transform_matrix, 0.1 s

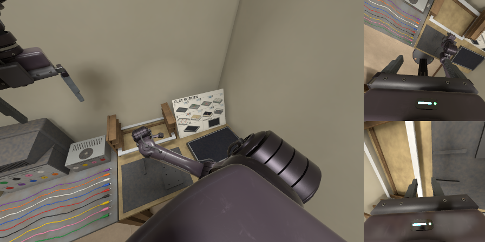R 540 -169 135, 29 -12 -95, -88 35 -31, 36. L 512 25 579, 0 0 -100, 0 -100 0, 110. Base. Head -43 47. Camera 114 -55 780, 50 -46 -73, -68 -73 0
right matrix: -0.374 -0.882 0.287 0.540 -0.927 0.355 -0.118 -0.169 0.002 -0.310 -0.951 0.135; gripper: 0.036
left matrix: 1.000 0.000 -0.001 0.512 0.000 -1.000 0.002 0.025 -0.001 -0.002 -1.000 0.579; gripper: 0.110
base: 0.000 0.000 0.000
head: -0.748 0.821

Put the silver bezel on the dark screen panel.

right matrix: -0.381 -0.913 0.145 0.565 -0.924 0.375 -0.071 -0.178 0.010 -0.161 -0.987 0.120
left matrix: 1.000 0.000 -0.001 0.512 0.000 -1.000 0.001 0.025 -0.001 -0.001 -1.000 0.579
head: -0.746 0.821
